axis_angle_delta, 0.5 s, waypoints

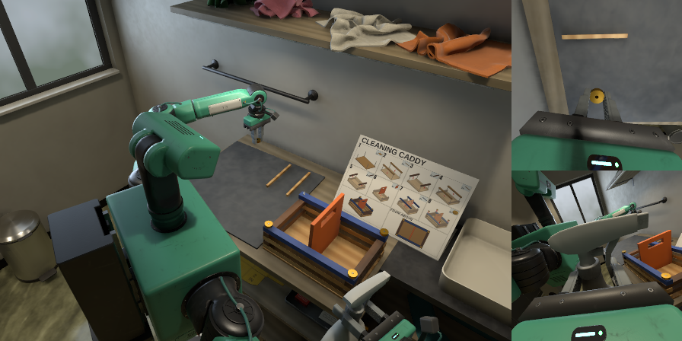R 310 -320 313, -12 99 -1, 98 12 -17, 51. L 601 535 161, 1 0 -100, -98 -19 -1, 25. Base. Camera -67 -596 1000, 40 69 -61, 86 -51 -2

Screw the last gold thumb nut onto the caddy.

right position: 0.0 0.0 0.0; rotation: -0.03 1.00 -0.04 0.2; gripper: 4.6
left position: -0.6 -12.8 0.1; rotation: -0.02 -0.06 -1.00 4.1; gripper: 0.0
